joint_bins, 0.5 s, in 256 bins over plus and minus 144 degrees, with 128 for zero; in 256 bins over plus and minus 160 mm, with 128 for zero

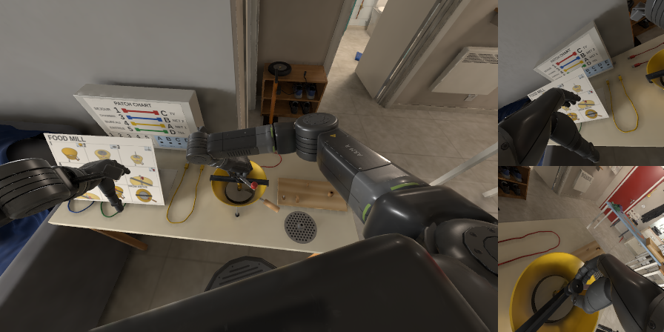R joints 70 10 -95 83 60 -115 161, 431 -81 899, 0 -1 -100, 4 -100 1, 24, tips 15 26 124, 24 67 126, 6 63 125, -11 43 56, -22 42 51. L joints 77 72 -86 136 47 -72 70, 385 254 1028, 0 0 -100, -100 0 0, 96, tips 15 12 123, 21 -106 124, 4 -106 125, -13 -107 122, -28 -104 102. Torso joints 385. Base. Head -16 54. Camera 62 -18 1467, 56 -16 -81, -27 -96 0

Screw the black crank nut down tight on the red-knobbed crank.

136 135 118 144 122 143 107 115 128 121 128 128 134 128 128 139 128 129 126 134 129 126 133 128 128 128 128 128 128 128 255 128 128 128 128 128 128 128 128 128 128 128 128 128 128 128 128 128 128 128 128 128
